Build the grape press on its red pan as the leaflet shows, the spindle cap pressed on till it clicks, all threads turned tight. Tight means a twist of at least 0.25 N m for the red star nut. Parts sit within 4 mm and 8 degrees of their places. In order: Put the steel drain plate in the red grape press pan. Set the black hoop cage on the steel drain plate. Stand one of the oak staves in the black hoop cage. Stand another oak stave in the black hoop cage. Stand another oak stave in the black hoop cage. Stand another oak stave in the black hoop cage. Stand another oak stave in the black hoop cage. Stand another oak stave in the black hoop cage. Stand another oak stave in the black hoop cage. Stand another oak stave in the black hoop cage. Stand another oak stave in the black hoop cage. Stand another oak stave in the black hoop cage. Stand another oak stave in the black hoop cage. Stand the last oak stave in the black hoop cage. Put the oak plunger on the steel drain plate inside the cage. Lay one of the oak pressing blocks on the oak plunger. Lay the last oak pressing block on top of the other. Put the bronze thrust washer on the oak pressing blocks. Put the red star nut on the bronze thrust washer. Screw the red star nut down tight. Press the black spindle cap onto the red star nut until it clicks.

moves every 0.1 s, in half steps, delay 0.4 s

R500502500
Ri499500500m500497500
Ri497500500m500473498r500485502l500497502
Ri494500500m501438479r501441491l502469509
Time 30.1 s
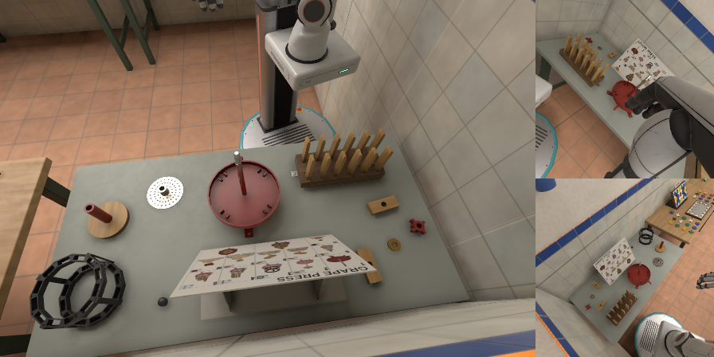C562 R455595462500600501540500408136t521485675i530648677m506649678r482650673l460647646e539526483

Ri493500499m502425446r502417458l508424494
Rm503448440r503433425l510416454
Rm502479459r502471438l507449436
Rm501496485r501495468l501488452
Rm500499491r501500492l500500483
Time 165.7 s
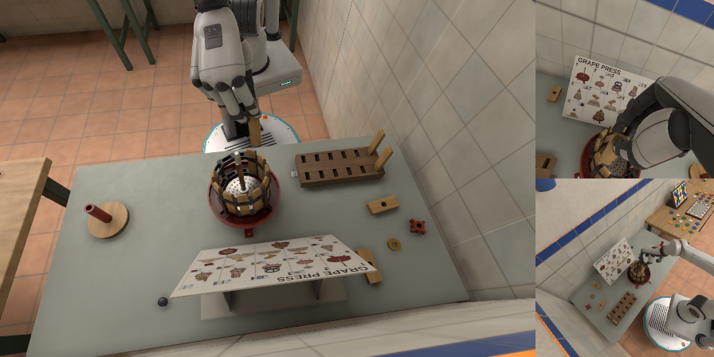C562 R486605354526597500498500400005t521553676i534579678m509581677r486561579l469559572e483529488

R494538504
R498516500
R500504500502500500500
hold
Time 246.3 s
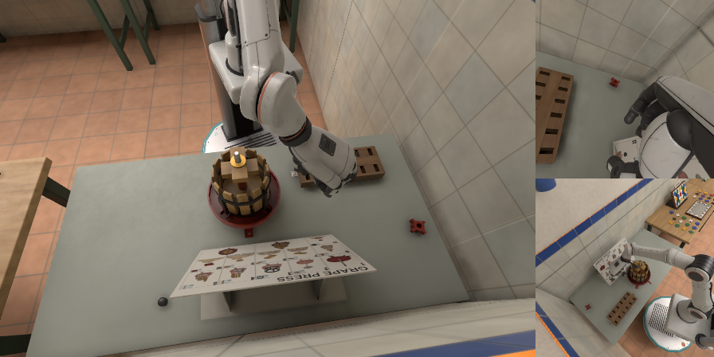C562 R539644328500600505596502472040t522524670i521609672m509562605r486557594l469556584e489539420

R595558484496496498500
R593556486496496498500
R593556486496496498500
R593556484494496498500
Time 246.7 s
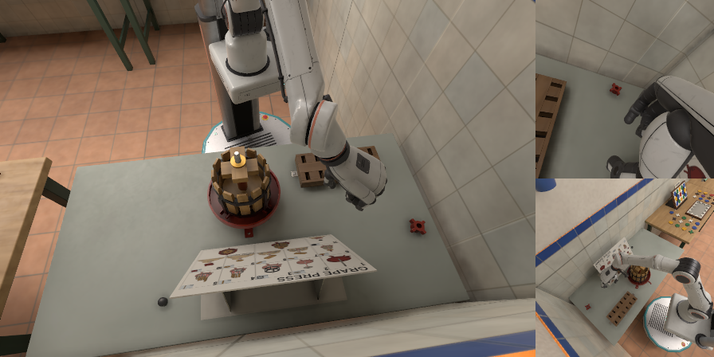C562 R559655324499600505597502474040t522524670i521609672m509562605r486557594l469556584e498547411

R593556484
R595556484496498498500
R595558484496496498500
R593556484496496498500
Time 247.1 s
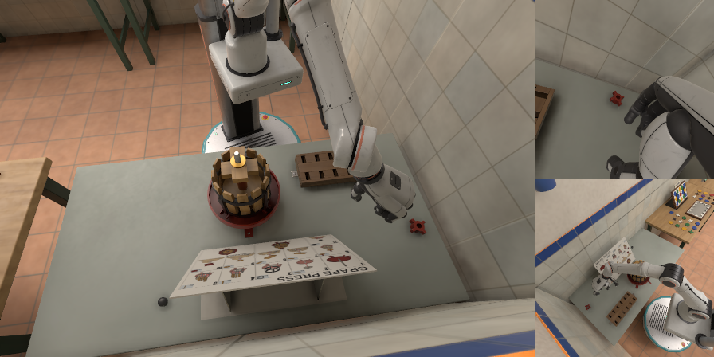C562 R580667321499600504597502478040t522524670i521609672m509562605r486557594l469556584e509559404

R591556486496496496500
R593556486496496496500
R579550486
R565540489496498498500
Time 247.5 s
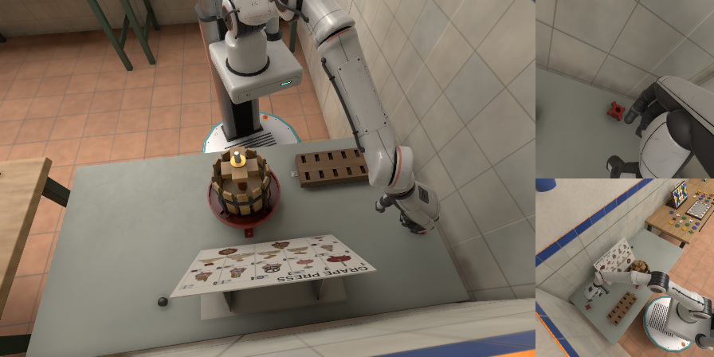C562 R600678317498600502598502480040t522524670i521609672m509562605r486557594l469556584e521575397

R536526494
R512512497
R500502496
hold
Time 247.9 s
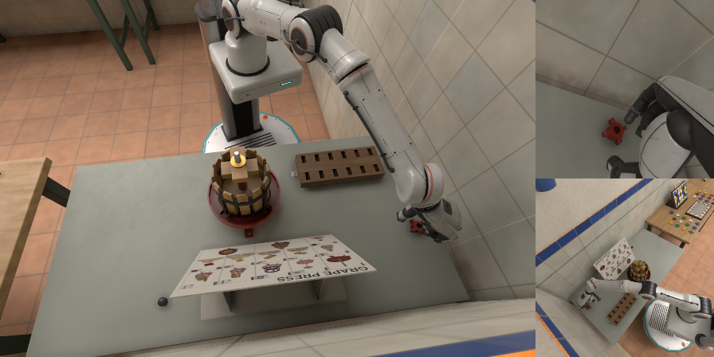C562 R618689314498600502598502483040t522524670i521609672m509562605r486557594l469556584e530598394

R498502500t500500499i500499498
R500518502498500498500t501505492i502494488
R502540504498502496500t502512485i503489486
R500550506t502511487i502489490
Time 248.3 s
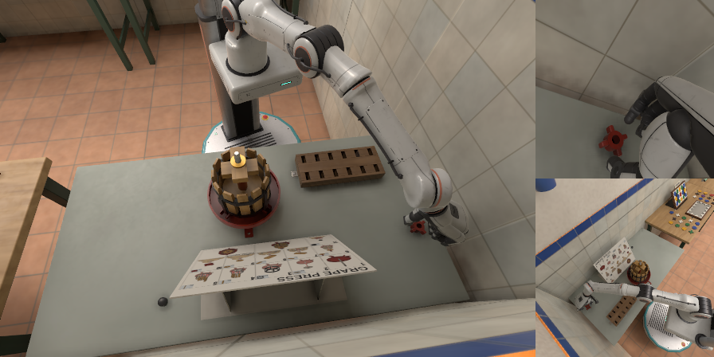C562 R622691313499600500599501483040t522524670i521609672m509562605r486557594l469556584e530600394

R498544502t501509493i501490496
R500526500t501506498i501491499
Ri502489500
Rt499491503i500498500
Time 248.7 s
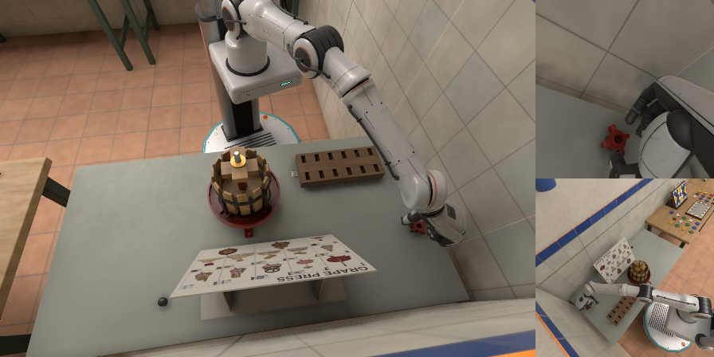C562 R622696313500600500598500482026t523533659i524600658m509562605r486557594l469556584e531602394

R498500502t499497501i500497497m500500499r500500499l501500499
Rt500508498i501491494m500500496r500500496l501501496
Rt503522491i504480491m500500495r500500496
Rm500500495r500500496l501501496
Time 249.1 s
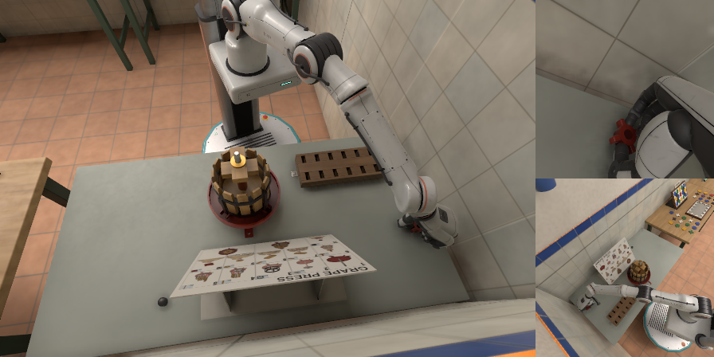C562 R622701313501600500598499482016t524538655i525589658m509561605r486557594l469556584e531604394

Rt502519492i503482493m500500495r500500496l501501497
Rm500500496r500500496l500501497
Rm500500496r500501496l500500497
Rm500500496r500501496l500501497
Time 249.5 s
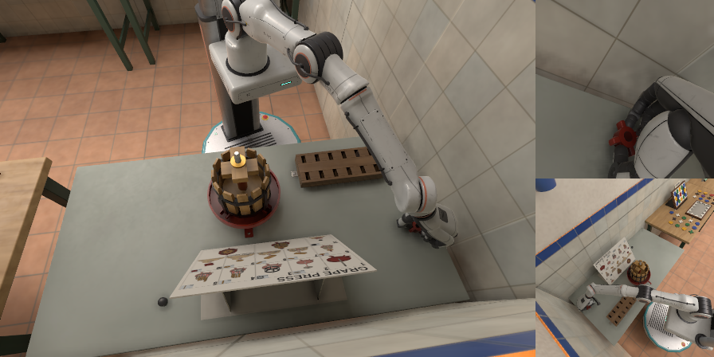C562 R622701313501600500598499482015t524537655i526586655m509562601r486557590l470557581e531604394

Ri503482491m500500496r500501496l500501497
Rm500501496r500501496l500501497
R496488502
R492468502500502500500m500502498r499502498l500501498
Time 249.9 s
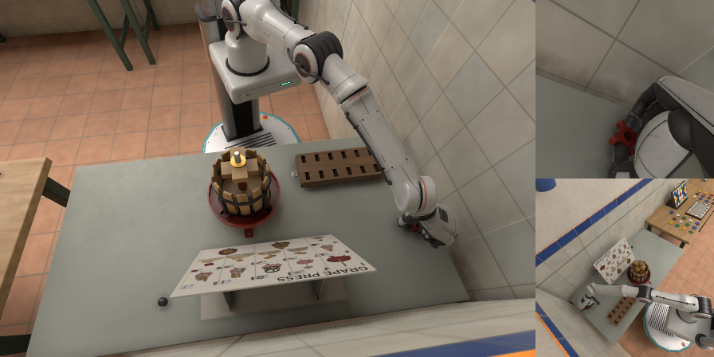C562 R622701313501600500598499482015t524538655i525586656m509562595r486557585l470557576e531604394

R472448503498504500500
R446440509500508500500
R421440512500512500500t501518493i504481490m500500499r500502499
R409442516500514502500
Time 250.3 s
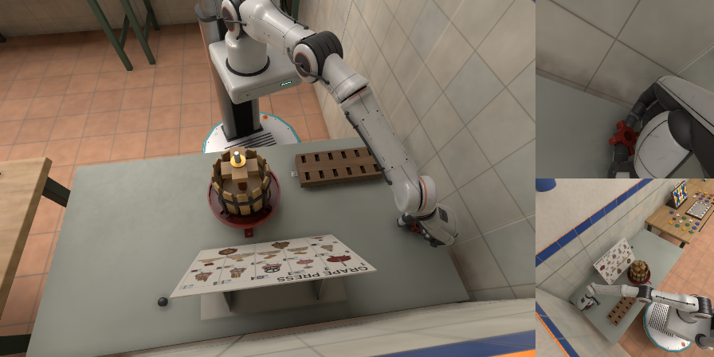C562 R622699314501600500598499482015t524538655i525586656m509563590r486558581l469559573e530601394

R403444518502514502500
R401446515502514502500
R399448515502514502500
R399450517502514502500
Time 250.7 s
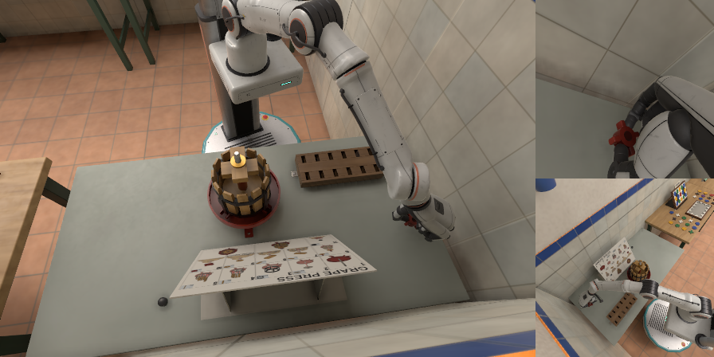C562 R609687316502600498597498475016t524538655i526586656m509564589r486560579l469560572e522576398

R397450517502514502500
R399450517502514502500
R401450517502512502500
R401450515504514502500
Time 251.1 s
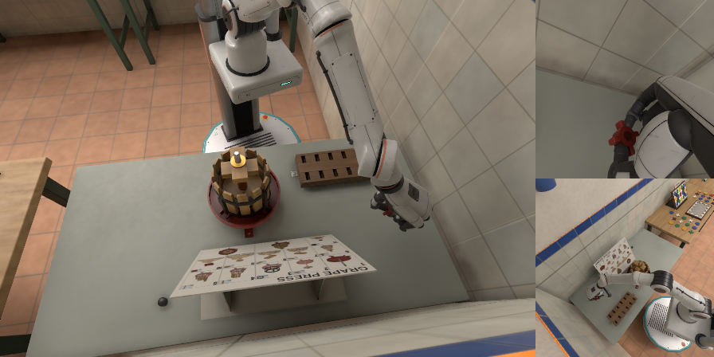C562 R588676319502600498593498465016t524537655i526586656m509564589r486561579l469560572e510557406

R399450515504514504500
R399450515502514504500
R399450515502514502500
R399450515502514502500
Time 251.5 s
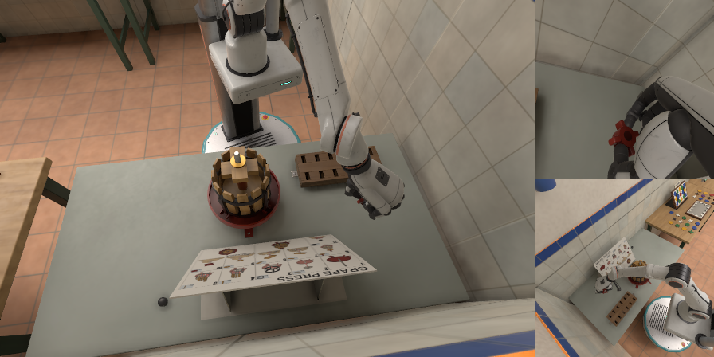C562 R569666323502600498590497456016t524537655i526586656m509564589r486561579l469560572e502547413

R401450515502514502500
R401450515502514502500
R399450515502514502500
R399450515502514502500
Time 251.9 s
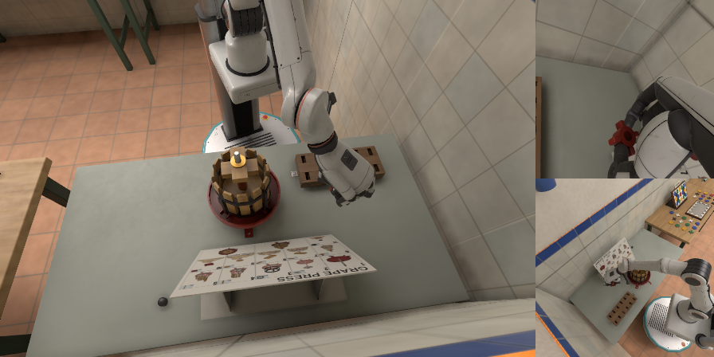C562 R545654327502600498583498445016t524537655i526586656m509564589r486561579l469560572e489535428

R399450515504514502500
R399450513504514504500
R399450513502514504500
R399452515502514502500t502518494i503481489
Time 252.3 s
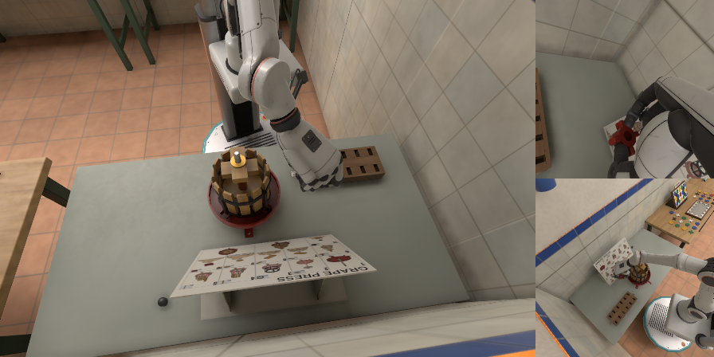C562 R523643331502600498577497436016t524537655i526586656m509564589r486561579l469560572e482530440

R397454515502514502500
R401458513502514502500
R417472510502512502500
R440490507504510502500
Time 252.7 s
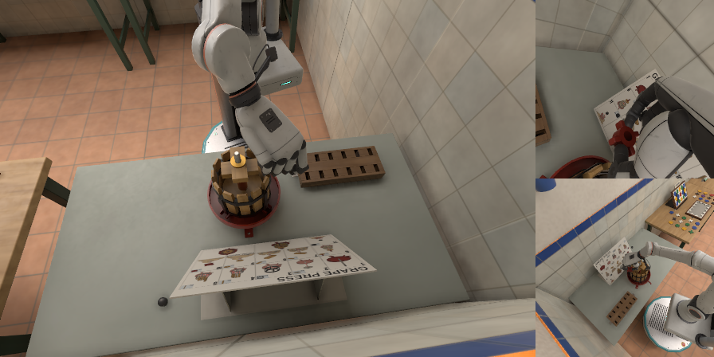C562 R502632334501600498570498428016t524537655i526586656m509564589r486561579l469560572e478528451

R464500504
R484500499
R496500498500500502500
R500500500500500502500
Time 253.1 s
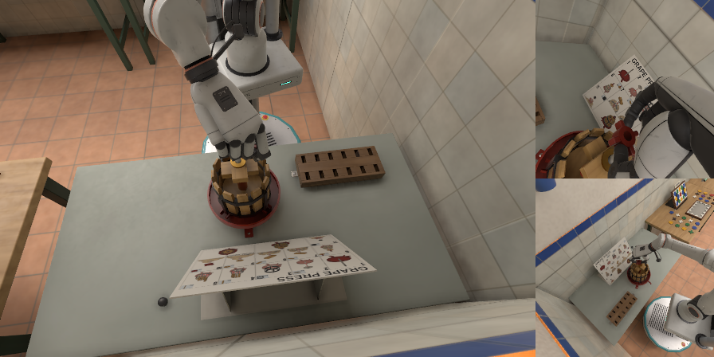C562 R483625337501600498562497422016t524537655i528585656m509564589r486561579l469560572e477527456

hold
R502506498496500502500
R502516496492500500500
R502522498492500500500
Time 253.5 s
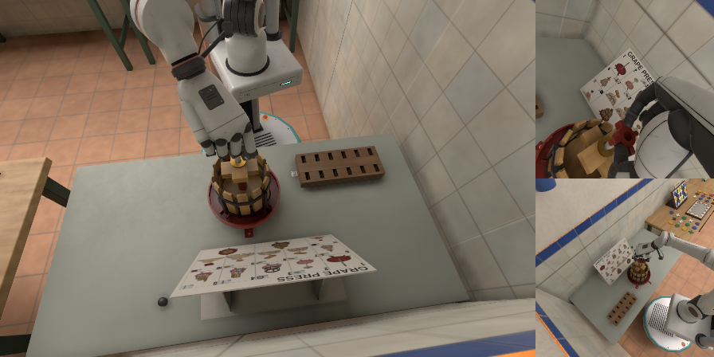C562 R480625338501600499561499421016t524537655i528585656m509564589r486561579l469560572e477527456

R500520500
R502518500498500500500
R500518500
R500514502
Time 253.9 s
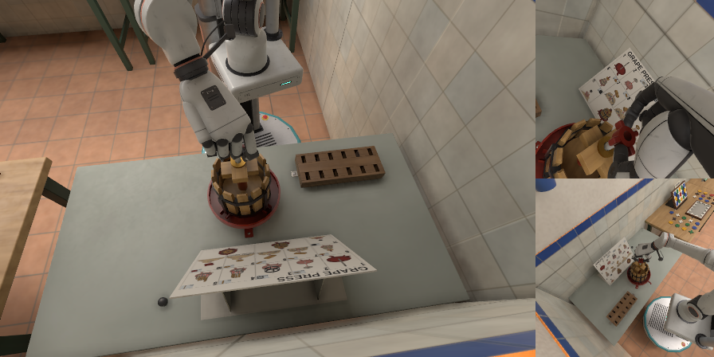C562 R480627337500600495561496421016t524537655i528585656m509564589r486561579l469560572e477527456

R500506502
hold
Rt503517494i502480488
hold
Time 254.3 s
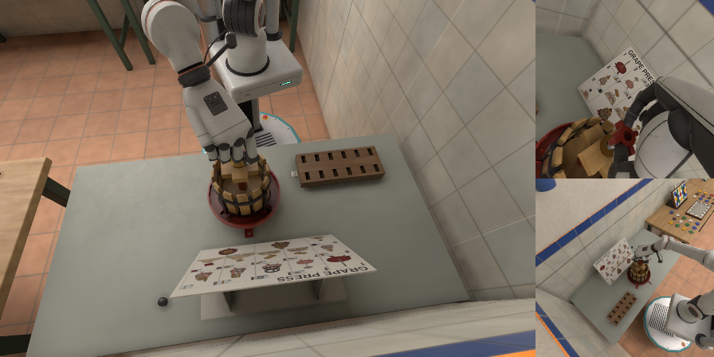C562 R480631337500600494561495421016t524537655i528585656m509564589r486561579l469560572e477527455

R500504500
R500512502
R500516502
R500518502
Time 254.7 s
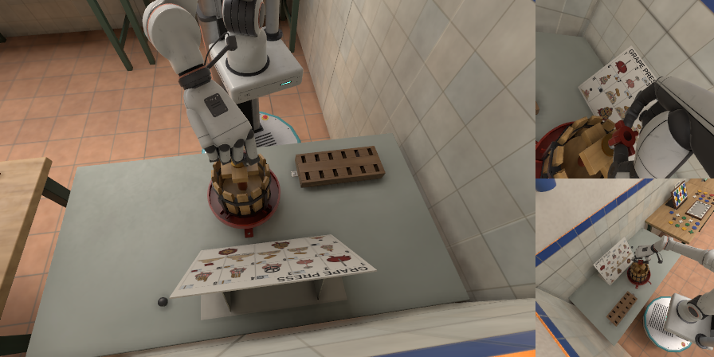C562 R480631337500600494561495421016t524537655i529585656m509564589r486561579l469560572e477527455

R500514502
hold
hold
R498506506t502513496i499484491
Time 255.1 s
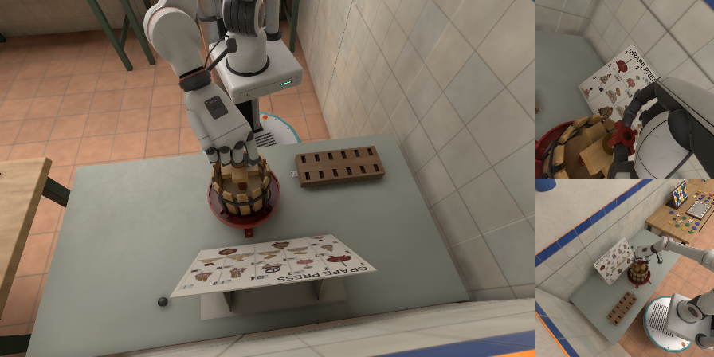C562 R480633337500600494561495421016t524537655i530585656m509564589r486561579l469560572e477527454

R496506508502500500500t501504499i499496498
Rt500499500i501500500
R496506506t500498500i502500500
R498504506504500502500t500497500i501500500
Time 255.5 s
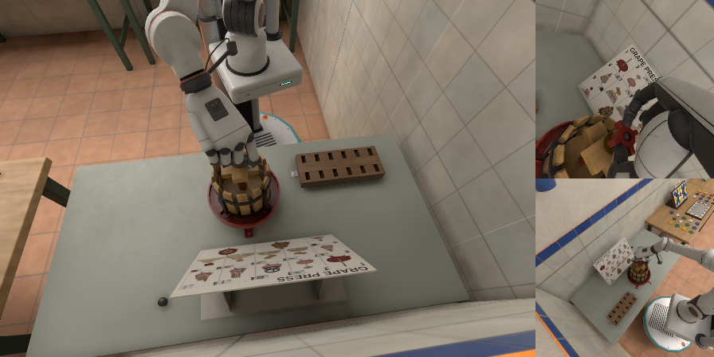C562 R480634337500600494561495421016t524537656i530585656m509564589r486561579l469560572e477527454

R498504506t500497500i500501500
R496504508502500500500t499495500i499507500m500499503r500499502l500499502
R494502508502500500500t498492506i496514501m500499508r500498506l501498505
R496500508502500500500t495490514i494521511m500499508r500498505l502496506
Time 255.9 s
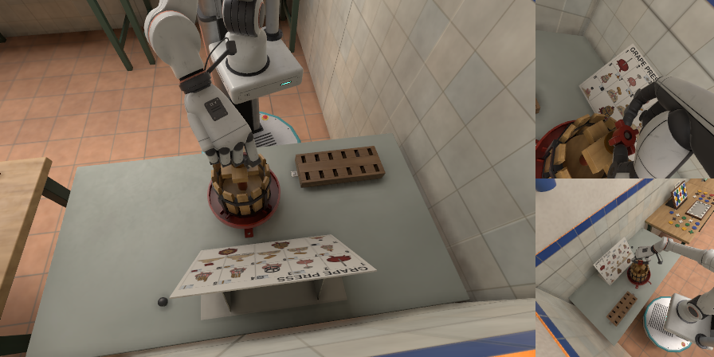C562 R480634337500600495561495421019t524536656i530588656m509564589r486561579l469560572e476527454

R496500506502500500500t498489519i492521520m500500509r500498509l501498507
R496498506502500500500t502495513i495509515m500500508
R498496504502500500500t501496505i498499506m500500507r500499506l500500504
R498492504502500500500t500500501
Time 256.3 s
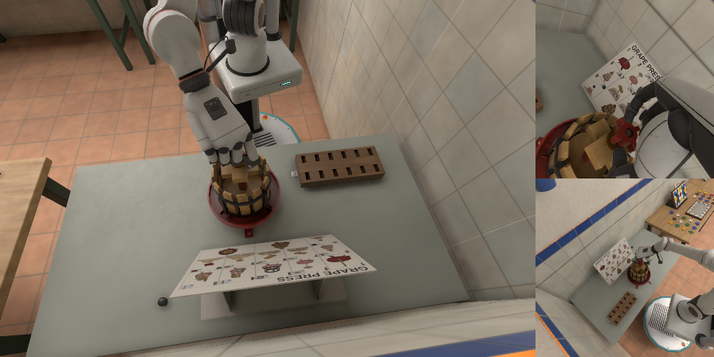C562 R479634339500600497561497421032t523528660i528600658m509562594r486559583l469558576e476527455

R498488506t499501499i500498500r500500503l500500502
R496480510502500500500l501500502
R493476512504500500500
hold
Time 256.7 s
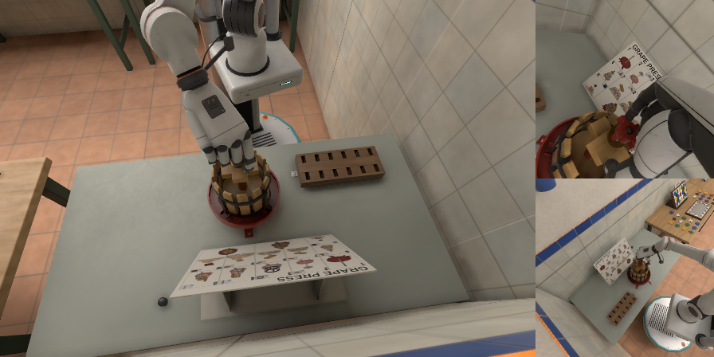C562 R479633340500600498561498421047t522519676i521613676m509562604r486557592l469556582e477527455

R498498502
hold
hold
R492502496500502500500
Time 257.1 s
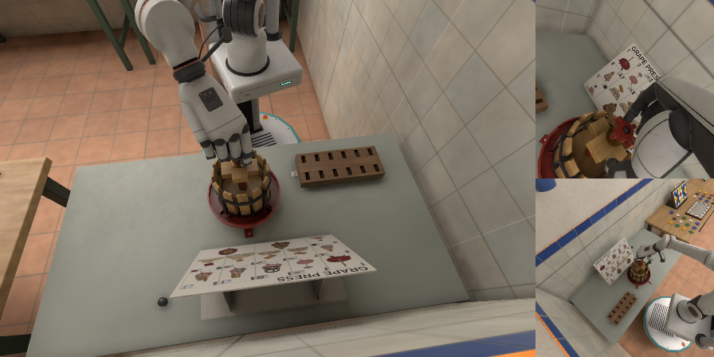C562 R477629342500600500561500421045t522521675i521612676m509562605r486557594l470556584e477527458

R482502493500504500500
R468502497500506500500
R458502506498510500500
R455502526498512500500
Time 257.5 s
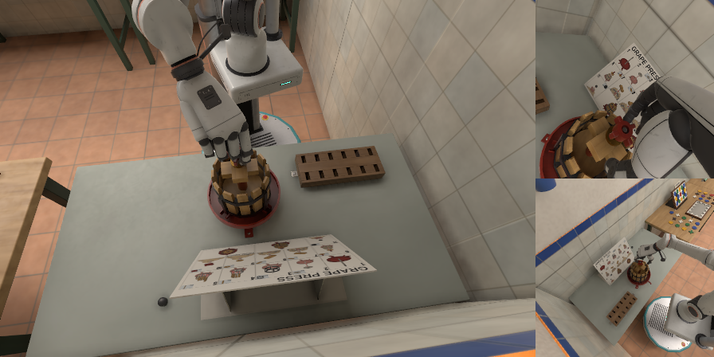C562 R477629342500600500561500421045t522521675i521612676m509562605r486557594l470556584e477527457

R464502548500512502500
R491504564502512502500i500497500
R521504565502514500500i500496500
R548504550502514500500
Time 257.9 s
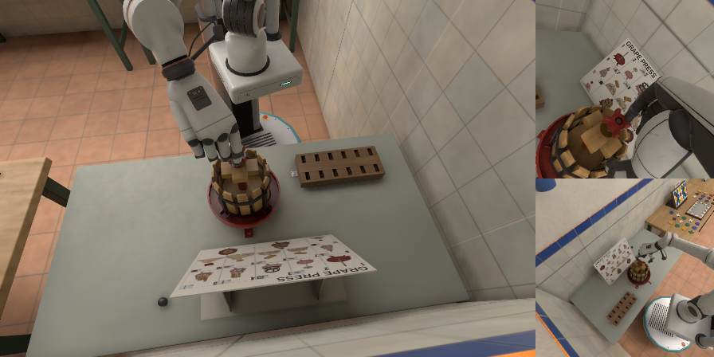C562 R470629342500600499556499417046t522521675i522614676m509562605r486557594l470556584e477527459

R565504525502512502500i500497500
R568504493502510502500i501499500
R560502467500510500500
R533504445500512500500i501502500
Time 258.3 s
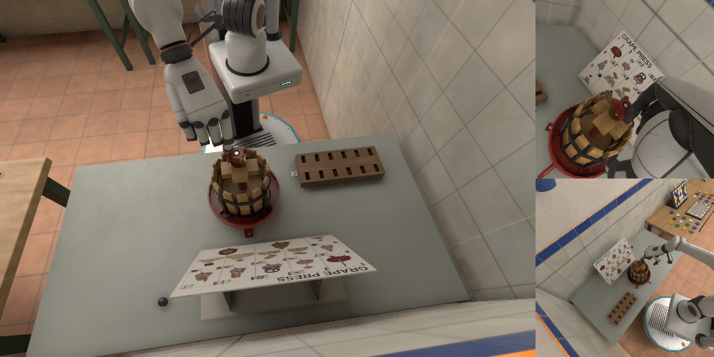C562 R470629355500600499547499412045t522521675i521612676m509562605r486557594l470556584e482527473

R505504438500512500500i500503501
R474504447500512498500i500504501
R452502466498512498500i499504500
R442502495496514500500i499503500
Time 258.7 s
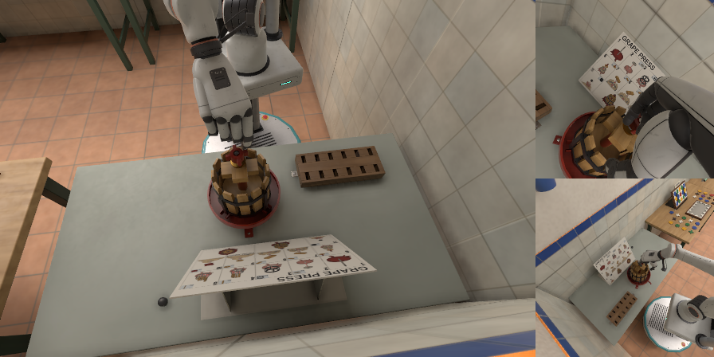C562 R483629352499600500539500408043t522521675i522608676m509562605r486557594l470556584e480527473

R445502523498514502500
R464504550500514502500i499500500
R489504564500514500500i500498499
R521504563500512502500i500497499
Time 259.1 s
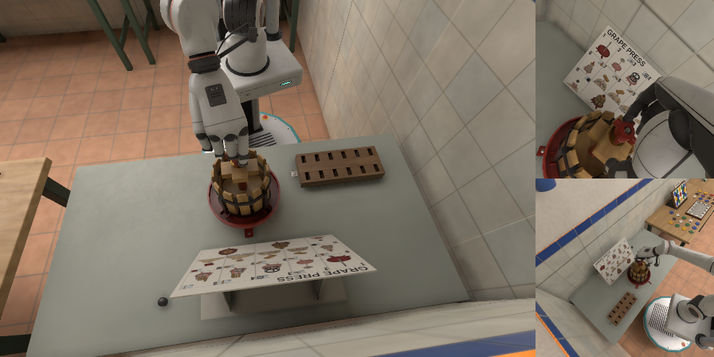C562 R477629342500600501530500405045t522521675i522613677m509562605r486557594l470556584e479526466

R548504550500512502500i500496500
R565502523502512502500t500500501i501496500
R570504495502512500500i501497500
R558504465502512500500
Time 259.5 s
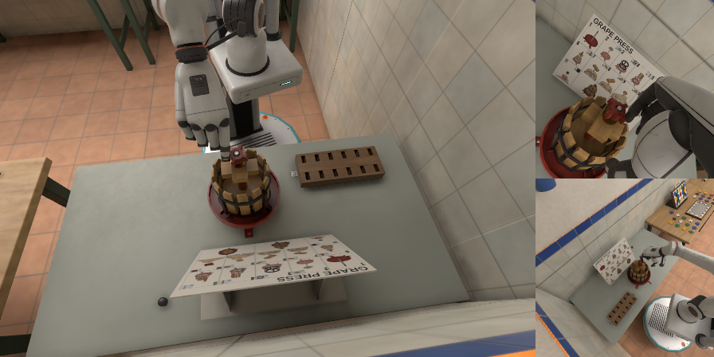C562 R471630353500600499520499402047t521521675i521615676m509562605r486557594l470556584e482528479

R537504444502512500500
R507504436500512498500i501502500
R477504445500512498500
R453504468498512498500i500504501
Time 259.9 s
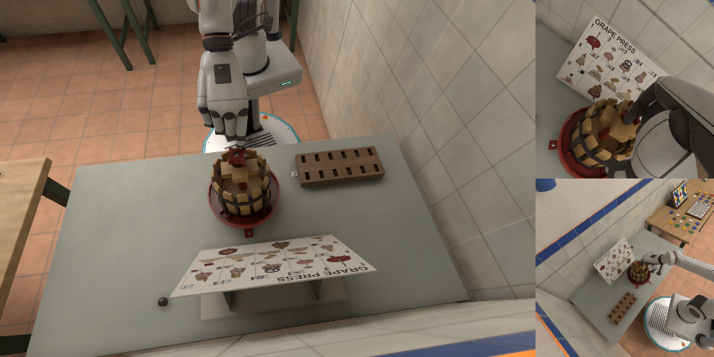C562 R484630356499600499510499401044t522521676i521610676m509562605r486557594l470556584e479528482

R442504491498512500500
R445502523498514500500i499503500
R460502548500514500500
R489502562500514502500
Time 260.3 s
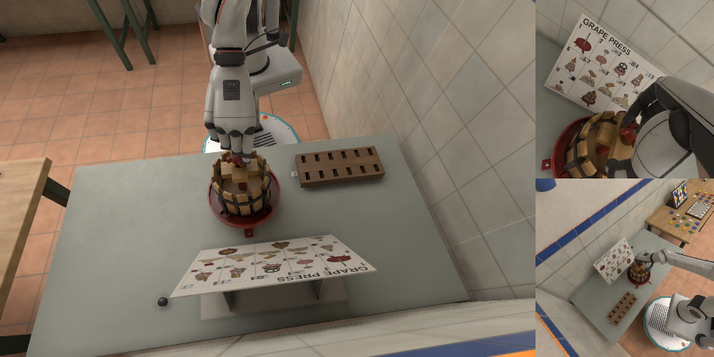C562 R483630343500600501501501400044t522521676i522610676m509562605r486557594l470556584e479527471

R519504561500514502500
R548504548502512502500i499496500
R563504525502512502500i500495500
R568504491502512500500
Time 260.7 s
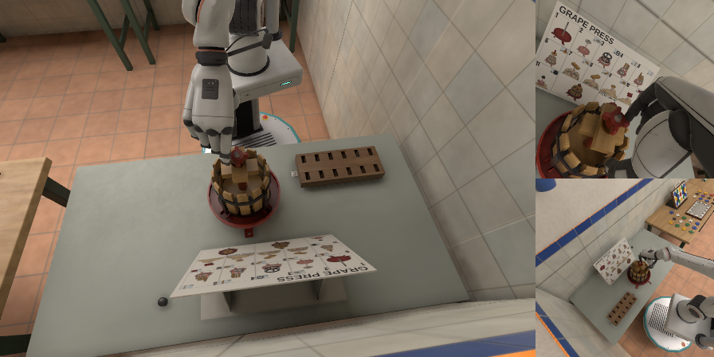C562 R474631349501600500491500400047t521521676i521615676m509562605r486557594l470556584e480528479

R562504463502512500500i501497500
R537506444502512500500t499500500
R509506436502512498500i501501500
R477504443500512498500t500500499i501503500
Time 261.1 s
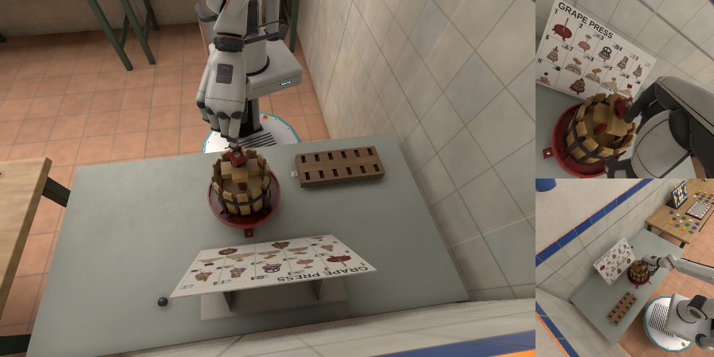C562 R484631357499600499481499402045t521521676i520612676m509562605r486557594l470556584e477529485

R454504460498512500500i500504500
R442504491498512500500t501500500
R443502519498514500500i499504500
R460502546498514500500
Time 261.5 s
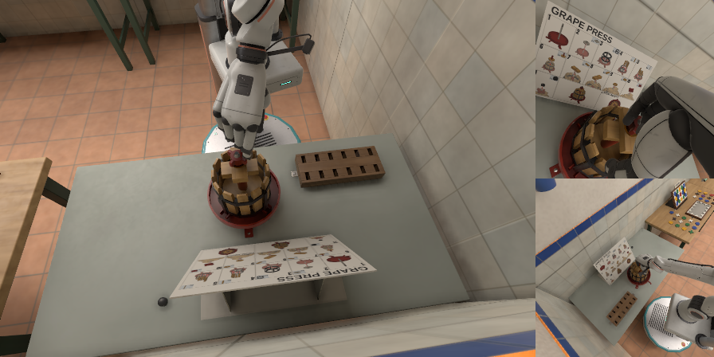C562 R490631345500600501471501404043t521521676i522608676m509562605r486557594l470556584e478527470

R487502559500514502500
R517504561502514502500
R544504548502512502500i500497501
R563504521502512502500
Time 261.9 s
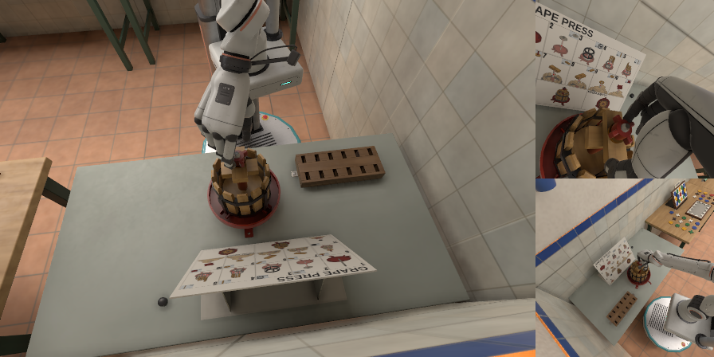C562 R478632345500600500463500407046t522521675i522614676m509562605r486557594l470556584e478527474

R570504493502512500500i501495500
R558506463
R537506444t499500500i501497500
R501504440
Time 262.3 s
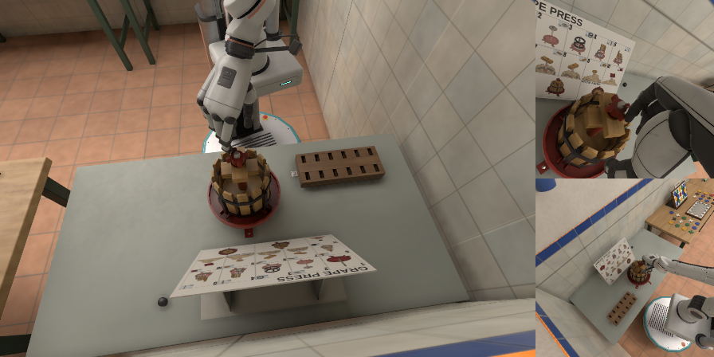C562 R483632356500600499453499412047t522521676i521615677m509562605r486557594l470556584e476528480

R475504445500500498500i500501500
R460502466i500503500
R459502488i500504500
R466500504t501500500i500504500
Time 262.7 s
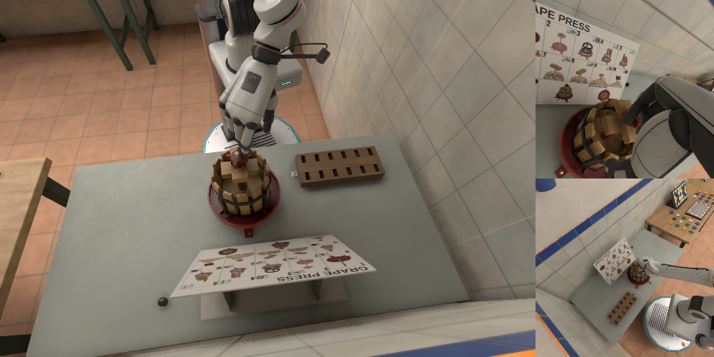C562 R493632348499600500449500414044t521521676i522609676m509562605r486557594l470556584e478526467

R475502511i499504500
R479502511i497504500
R481502511i496504500
Ri496505500
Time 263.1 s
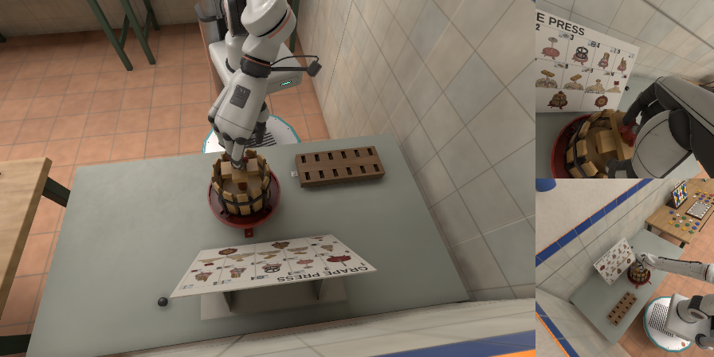C562 R486632341500600501450501414044t521521676i523610677m509562605r486557594l470556584e479526465

Ri496505499
Ri495504499
Ri494504499
Ri493504500
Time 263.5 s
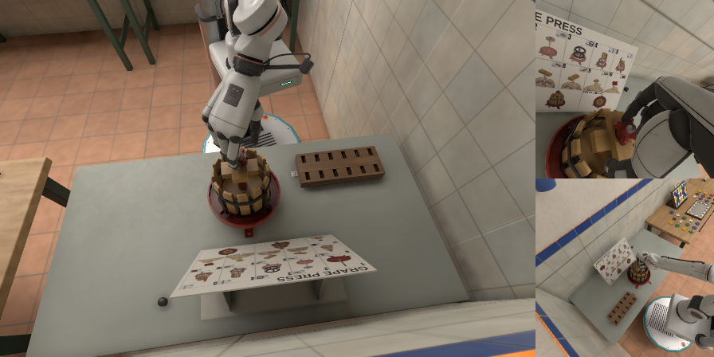C562 R484632342501600500451500413045t522521676i525611677m509562605r486557594l470556584e479526467

R492502502
R498500498i492504499
R500494496i492505499
R500486496i492505499
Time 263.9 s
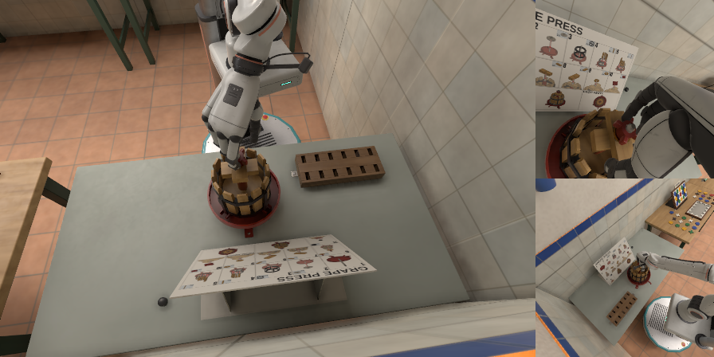C562 R484632342501600500452500412045t522521676i525611676m509562605r486557594l470556584e479526467

R498474496
R496468498
R496480502
Ri501498500
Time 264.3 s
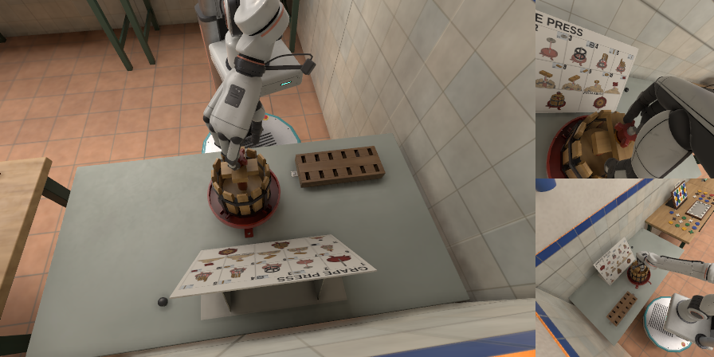C562 R486631341500600500451500413045t522521676i520612676m509562605r486557594l470556584e479526465

R500500500i502496500
Ri503496500
R500498500t500501499i502495495
R498480498t500504493i501494491
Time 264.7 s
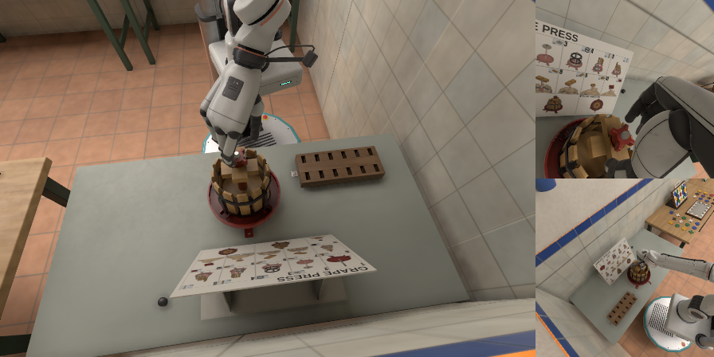C562 R485626341500600500449500414047t522521676i519616676m509562605r486557594l470556584e479526466

R494462492t499504492i500496491
R481468473500498500500t499501496i500498493
R466490454500496500500t500502495i500499496
R453516436500494500500t500503497i500499500
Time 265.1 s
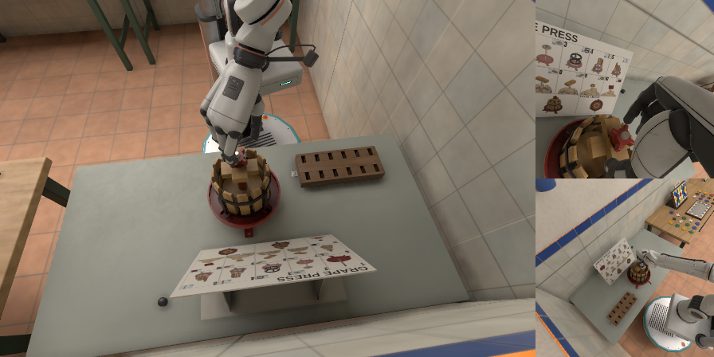C562 R485625340500600500449500414041t522523673i522608671m509562605r486557594l470556584e479526467

R447534427500494500500t501508496i501494500m500500497r500500497l500500498
R443550425500494500500t500501499i500499500m500499500r499500500l500499500
R443556427498494502500t500504500i501496498m500499499r500500498l500500499
R445560427496494502500t500507499i501493497m500500495r500500496l500501497
